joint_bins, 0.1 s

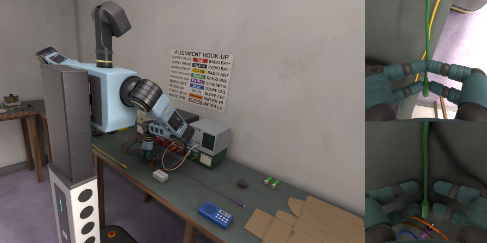R joints 46 13 -91 91 46 -81 54, 330 24 772, 0 0 -100, 89 46 0, 19, tips 19 -17 108, 19 18 108, -19 17 108, -19 -17 108. L joints 35 113 -97 129 62 -33 45, 168 446 831, 0 0 -100, -97 -26 0, 0, tips 19 5 107, 19 -6 107, -19 -11 108, -19 11 108. Torso joints 760. Base. Camera -402 -761 1403, 76 57 -32, 62 -78 10

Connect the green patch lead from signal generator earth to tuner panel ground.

128 128 128 128 128 128 128 27 128 130 128 128 126 128 128 126 128 128 130 128 128 128 128 128 128 128 128 0 128 128 128 128 128 128 128 128 128 128 128 128 128 128 128 128
